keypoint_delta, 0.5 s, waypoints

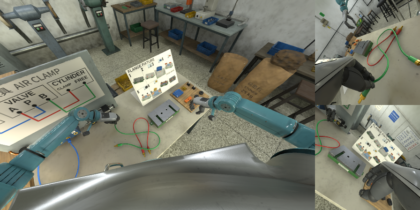R 231 553 335, 0 100 0, -58 0 81, 20, tips 15 29 124, 24 64 126, 6 64 125. L -279 631 294, -5 99 16, -94 0 -34, 0, tips 15 -37 126, 24 -50 126, 7 -51 126. Base. Camera 716, 0 83 56, 100 0 0

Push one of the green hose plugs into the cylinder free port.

R500500500503500496497500503t500500500i500501500m500500500 L485519514501499501501499501t502483494i497508497m499507496 B500500500
